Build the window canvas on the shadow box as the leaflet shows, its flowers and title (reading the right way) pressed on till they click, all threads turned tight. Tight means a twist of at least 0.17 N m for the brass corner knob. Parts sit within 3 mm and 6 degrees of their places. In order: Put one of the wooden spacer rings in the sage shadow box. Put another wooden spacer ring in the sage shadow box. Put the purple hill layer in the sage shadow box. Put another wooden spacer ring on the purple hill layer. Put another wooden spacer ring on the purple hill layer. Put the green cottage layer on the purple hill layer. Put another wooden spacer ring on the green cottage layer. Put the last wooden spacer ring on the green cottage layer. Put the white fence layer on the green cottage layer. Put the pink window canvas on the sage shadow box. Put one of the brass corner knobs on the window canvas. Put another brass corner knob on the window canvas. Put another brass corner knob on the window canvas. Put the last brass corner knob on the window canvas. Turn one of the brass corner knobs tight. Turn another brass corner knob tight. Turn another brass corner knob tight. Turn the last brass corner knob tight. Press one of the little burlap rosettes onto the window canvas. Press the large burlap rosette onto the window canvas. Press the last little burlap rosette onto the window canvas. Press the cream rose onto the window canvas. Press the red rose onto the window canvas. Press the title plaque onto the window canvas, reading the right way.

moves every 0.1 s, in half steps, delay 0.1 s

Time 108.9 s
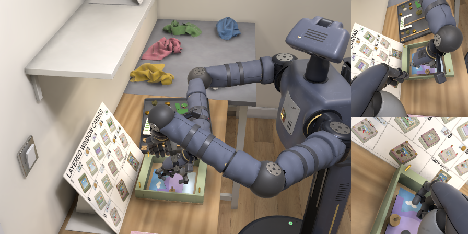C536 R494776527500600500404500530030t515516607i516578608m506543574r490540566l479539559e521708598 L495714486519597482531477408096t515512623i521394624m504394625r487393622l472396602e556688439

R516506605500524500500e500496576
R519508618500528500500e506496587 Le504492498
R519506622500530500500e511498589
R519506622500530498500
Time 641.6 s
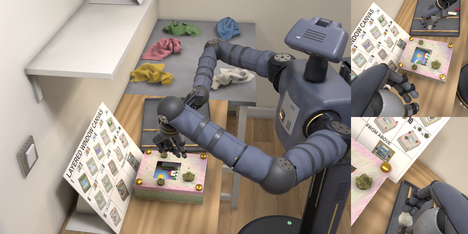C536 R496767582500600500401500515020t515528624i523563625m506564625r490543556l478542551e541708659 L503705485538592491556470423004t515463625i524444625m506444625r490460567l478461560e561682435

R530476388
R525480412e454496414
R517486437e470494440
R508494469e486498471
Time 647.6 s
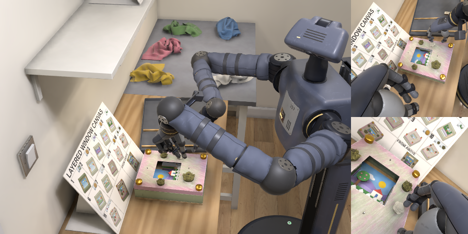C536 R509764561500600500402500520038t515522624i524574626m506575627r490540566l479539560e526711636 L503705485538592491556470423004t515463625i524444625m506444625r490460567l478461560e561682435

R529520600500540500500e533510565
R530522605500542500500i500499500m500499500
R532524605500542500500
R532524605500542498500
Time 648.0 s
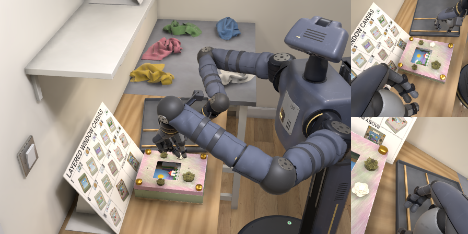C536 R515768582499600499412500547035t515522624i524572625m506572625r490540566l479539560e533712648 L503705485538592491556470423004t515463625i524444625m506444625r490460567l478461560e561682435

R530522605502542498500e555502568
R530522605502542500500
R530522607502544500500
R532524607500544498500
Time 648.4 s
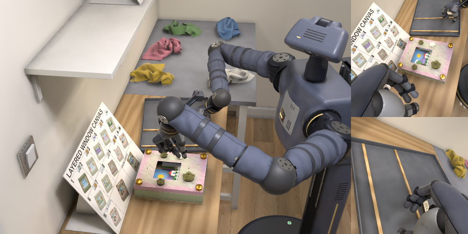C536 R522773604499600500431500572035t515522624i524572626m506572625r490540566l479539560e545713663 L503706485538592491556470423004t515463625i524444625m506444625r490460567l478461560e561682435

R530522605500542500500
R530522605500542500500
R529520598502540500500
R527520590502538500500
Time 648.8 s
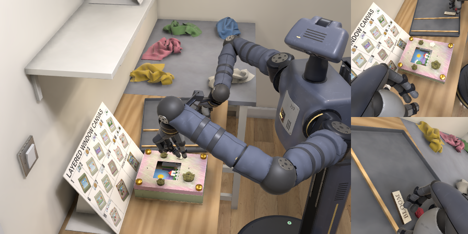C536 R529778627500600499457500590035t515522624i524572626m506572625r490540566l479539560e563712676 L503705485538592491556470423004t515463625i524444625m506444625r490460567l478461560e561682435

R521520572500530500500
R514522549500520498500
R508518527
R501508510502504500500
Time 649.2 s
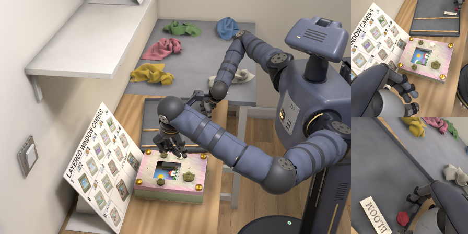C536 R533782640500600500475500597035t515522624i524572626m506572625r490540566l479539560e575709682 L503705485538592491556470423004t515463625i524444625m506444625r490460567l478461560e561682435

hold
R500500498500500500500
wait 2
R500502502
R500506502
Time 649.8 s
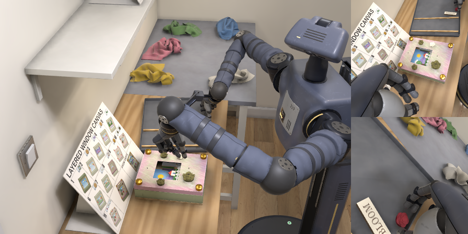C536 R533783641500600500476500597035t515522624i524572626m506572625r490540566l479539560e576709682 L503705485538592491556470423004t515463625i524444625m506444625r490460567l478461560e561682435

R502516502
R502522502
R500518502
R498512500
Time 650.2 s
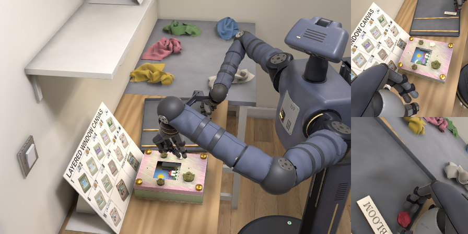C536 R533786641500600500476500597035t515522624i524572626m506572625r490540566l479539560e576710682 L503705485538592491556470423004t515463625i524444625m506444625r490460567l478461560e561682435

hold
hold
hold
Rt500508500i500495500m500492500
Rt500510500m500489500
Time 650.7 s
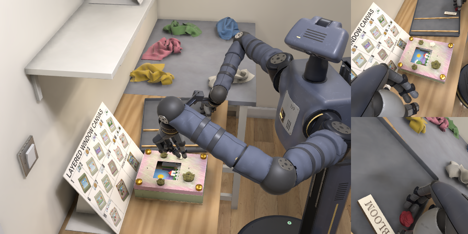C536 R533787641500600500475500597035t515522624i524572626m506572625r490540566l479539560e575710682 L503705485538592491556470423004t515463625i524444625m506444625r490460567l478461560e561682435

Rt500505500i500494500m500495500
Rt500499500i500494500
Rt500501499i500499499m500498499
Rt501506499i499499499m500495499r500500499l500500499
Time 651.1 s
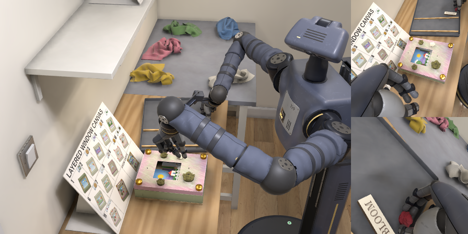C536 R533787641500600500475500597023t515527625i524565626m506566626r490540566l479539560e575710682 L503705485538592491556470423004t515463625i524444625m506444625r490460567l478461560e561682435

Rt501509498i499499499r500500497l501500497
Rt500507499
Rr500500497
Rt500507498i500497499m500495498r500500497l500500497
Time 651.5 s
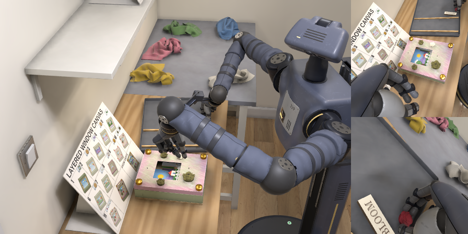C536 R533787641500600500475500597021t515529624i523565625m506565626r490540563l479539557e575710682 L503705485538592491556470423004t515463625i524444625m506444625r490460567l478461560e561682435

hold
Rr500500497
Ri500498500r500501498l500501498
R500494500
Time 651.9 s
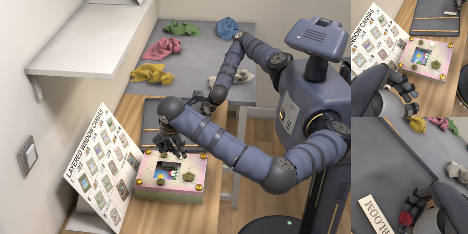C536 R533787641500600500475500597021t515528624i524564625m506564625r490540560l479539554e575710682 L503705485538592491556470423004t515463625i524444625m506444625r490460567l478461560e561682435

R500482500
R500472494r500501499l500501499
R499472486500498500500
R493474465500494500500e471500490
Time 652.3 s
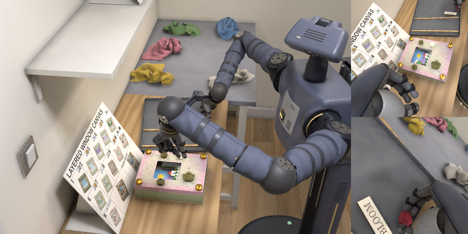C536 R533783641500600500475500597021t515529624i524564625m506565626r490541558l478540553e576709682 L503705485538592491556470423004t515463625i524444625m506444625r490460567l478461560e561682435

R485480435500490500500
R477480408500486500500t499506499m500496499r499501499
R474478386500484500500
R471476374500482500500e380520415
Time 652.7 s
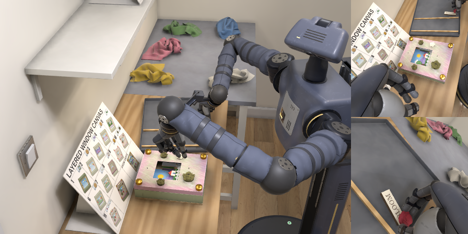C536 R529779625500600500467500595021t515528624i524564625m506565626r490542558l478541552e564712677 L503705485538592491556470423004t515463625i524444625m506444625r490460567l478461560e561683435

R471476372500480500500e379494401
R471474372500480500500t500508498m500495498e386472387
R473474372500480500500t501509498i499497499r500501499l500501499e401466378
R473474372498480500500t501510498m500494498e417450376
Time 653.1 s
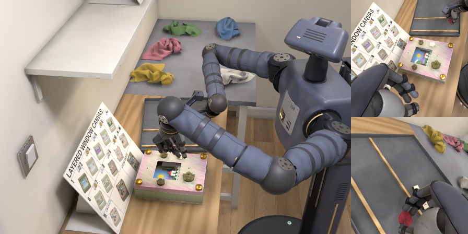C536 R523773598500600500454499589021t515529624i524564625m506565626r490542557l478541552e539712656 L503705485538592491556470423004t515463625i524444625m506444625r490460567l478461560e561682435

R473474372498480500500r500501499e432426369 Le500500500
R471474372500480500500e448408362
R471474372500480498500i500496499r500500499e468402359
R473474374500482498500e483432374
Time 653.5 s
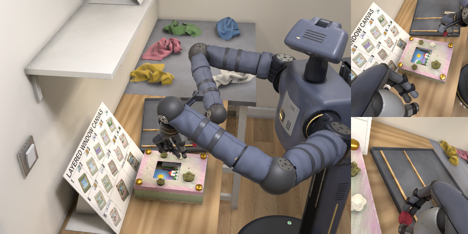C536 R517768571500600501442499581021t515529624i523564625m507565626r490543556l478542551e523698628 L503706485538592491556470423004t515463625i524444625m506444625r490460567l478461560e561683436

R473472378498482500500e492470393
R478480396498482500500e496496417
R484484421498486500500e501498438
R490490451498492500500
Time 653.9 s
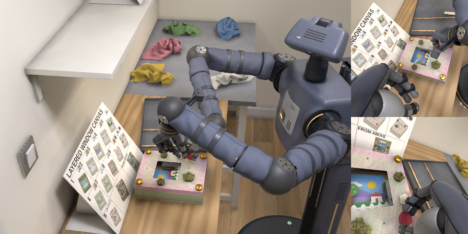C536 R511763547500600501432500573020t515529624i524564625m507565626r490543556l478542551e520688604 L503705485538592491556470423004t515463625i524444625m506444625r490460567l478461560e561682435

R495496480t500507498i499497499
Rt500506498i499498499m499495498
R500500502r500500501
hold
